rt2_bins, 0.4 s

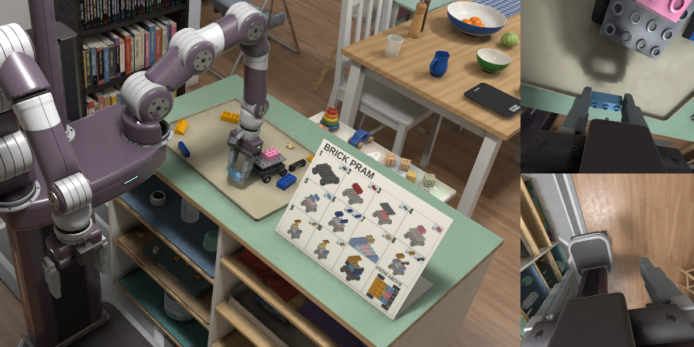R 349 -219 267, 0 0 -100, 0 -100 0, 94. L 109 470 65, 1 -18 -98, 100 10 -1, 46. Base. Camera 1178 -671 1283, -51 60 -61, 70 71 11

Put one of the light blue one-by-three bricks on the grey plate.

0 128 128 128 128 128 128 0 121 161 152 134 127 210 156 128 128 128
